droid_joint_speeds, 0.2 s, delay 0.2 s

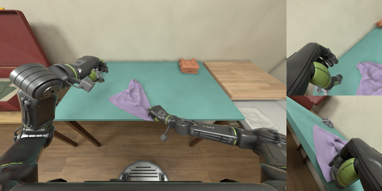R joints 44 50 -86 117 -23 -26 80, 426 -39 812, 39 39 -84, 59 59 55, 0, tips 22 44 80, 17 46 124, 6 43 75, -10 40 66, -22 39 60. L joints 44 38 -13 141 38 -95 33, 453 179 1109, 50 -13 -85, -82 22 -52, 29, tips 15 -25 124, 21 -69 125, 4 -69 125, -13 -69 122, -28 -71 109. Torso joints 397. Base. Head 0 48. Camera 100 1 1365, 67 0 -74, 0 -100 0

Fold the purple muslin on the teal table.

[-0.09, 0.24, 0.09, 0.03, -0.08, 0.30, 0.05, 1.00, 0.000, 0.000, 0.000, -0.003, 0.006, 0.002, 0.000, 0.000, 0.000, 0.000, 0.000, 0.000, 0.000, 0.000, 0.000, 0.00, 0.00, 0.00, 0.00, 0.00, 0.00, 0.00, 0.70, 0.000, 0.000, 0.000, 0.000, 0.000, 0.000, 0.000, 0.000, 0.000, 0.000, 0.000, 0.000, 0.000, 0.000, 0.000, 0.000, 0.000, 0.000, 0.00, 0.00, 0.00]
